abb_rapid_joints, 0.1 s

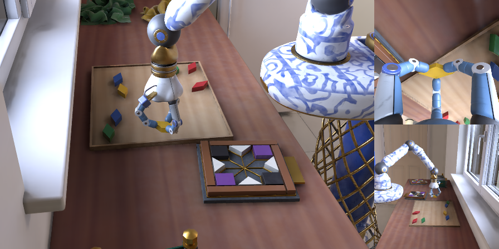R joints -42 51 -36 103 45 41 47, 514 125 58, 1 1 -100, 39 -92 -1, 31, tips 0 -25 132, 21 11 132, -20 11 132. Torso joints 567. Base. Camera 640 1050 667, -17 -82 -54, -98 18 3
MoveAbsJ [-41.9,51.0,-35.9,102.7,45.1,41.0,47.4], vmax, fine, tool0;
g_MoveTo 31.2;
Set_thumb [0.0,-25.0,132.1];
Set_index [20.6,10.8,132.4];
Set_middle [-19.6,11.0,132.4];
Set_torso [566.6];
Set_base [0.0,0.0,0.0];

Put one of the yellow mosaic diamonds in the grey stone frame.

MoveAbsJ [-49.0,47.7,-35.1,109.0,44.9,38.1,50.3], vmax, fine, tool0;
g_MoveTo 16.7;
Set_thumb [0.0,-23.1,131.1];
Set_index [16.8,9.5,130.4];
Set_middle [-15.8,9.1,130.4];
Set_base [0.1,0.0,0.0];
